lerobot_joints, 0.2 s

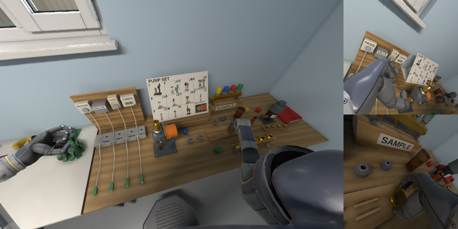R joints 66 35 -44 49 12 -42 19, 479 -590 42, 0 0 -100, 70 -72 0, 51, tips 15 14 124, 24 79 125, 7 80 125, -10 41 57, -22 42 51. L joints 91 31 -49 101 99 -88 20, 414 289 400, 8 -95 -30, -100 -9 0, 30, tips 16 -16 107, 16 -78 107, 6 -44 74, -10 -40 66, -22 -39 59. Torso joints 780. Base. Head -14 49. Camera 109 -20 788, 64 -16 -75, -25 -97 0
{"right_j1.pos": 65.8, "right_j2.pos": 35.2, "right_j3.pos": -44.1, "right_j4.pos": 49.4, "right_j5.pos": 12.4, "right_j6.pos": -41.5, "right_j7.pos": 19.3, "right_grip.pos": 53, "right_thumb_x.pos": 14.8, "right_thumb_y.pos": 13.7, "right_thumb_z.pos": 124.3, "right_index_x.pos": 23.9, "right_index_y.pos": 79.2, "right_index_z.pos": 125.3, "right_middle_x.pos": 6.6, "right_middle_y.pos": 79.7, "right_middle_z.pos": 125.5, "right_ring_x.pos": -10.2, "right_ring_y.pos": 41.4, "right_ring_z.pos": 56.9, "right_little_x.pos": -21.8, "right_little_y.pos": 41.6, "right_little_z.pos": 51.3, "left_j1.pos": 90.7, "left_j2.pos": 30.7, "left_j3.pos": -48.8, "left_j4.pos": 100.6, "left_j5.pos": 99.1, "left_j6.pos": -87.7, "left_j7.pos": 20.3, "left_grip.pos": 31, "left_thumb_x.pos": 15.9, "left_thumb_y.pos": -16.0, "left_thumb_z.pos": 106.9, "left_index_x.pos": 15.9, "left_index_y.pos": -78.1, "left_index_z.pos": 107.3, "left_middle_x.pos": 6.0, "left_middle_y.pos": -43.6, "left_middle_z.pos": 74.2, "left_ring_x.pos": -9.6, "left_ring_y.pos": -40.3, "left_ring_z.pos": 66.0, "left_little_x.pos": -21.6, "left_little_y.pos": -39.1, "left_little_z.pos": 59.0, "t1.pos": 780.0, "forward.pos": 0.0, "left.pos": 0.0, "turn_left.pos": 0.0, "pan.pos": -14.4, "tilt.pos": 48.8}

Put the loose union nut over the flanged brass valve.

{"right_j1.pos": 68.1, "right_j2.pos": 34.9, "right_j3.pos": -43.7, "right_j4.pos": 58.2, "right_j5.pos": 13.0, "right_j6.pos": -49.3, "right_j7.pos": 17.1, "right_grip.pos": 38, "right_thumb_x.pos": 16.1, "right_thumb_y.pos": 35.9, "right_thumb_z.pos": 120.4, "right_index_x.pos": 22.5, "right_index_y.pos": 67.0, "right_index_z.pos": 124.1, "right_middle_x.pos": 6.4, "right_middle_y.pos": 68.3, "right_middle_z.pos": 123.1, "right_ring_x.pos": -10.6, "right_ring_y.pos": 41.7, "right_ring_z.pos": 56.8, "right_little_x.pos": -21.5, "right_little_y.pos": 41.8, "right_little_z.pos": 50.8, "left_j1.pos": 90.7, "left_j2.pos": 30.7, "left_j3.pos": -48.8, "left_j4.pos": 100.7, "left_j5.pos": 99.1, "left_j6.pos": -87.8, "left_j7.pos": 20.2, "left_grip.pos": 31, "left_thumb_x.pos": 15.9, "left_thumb_y.pos": -15.8, "left_thumb_z.pos": 107.0, "left_index_x.pos": 15.8, "left_index_y.pos": -78.2, "left_index_z.pos": 107.2, "left_middle_x.pos": 6.0, "left_middle_y.pos": -43.7, "left_middle_z.pos": 74.3, "left_ring_x.pos": -9.6, "left_ring_y.pos": -40.3, "left_ring_z.pos": 66.1, "left_little_x.pos": -21.3, "left_little_y.pos": -39.2, "left_little_z.pos": 58.6, "t1.pos": 780.0, "forward.pos": 0.0, "left.pos": 0.0, "turn_left.pos": 0.0, "pan.pos": -14.3, "tilt.pos": 48.8}
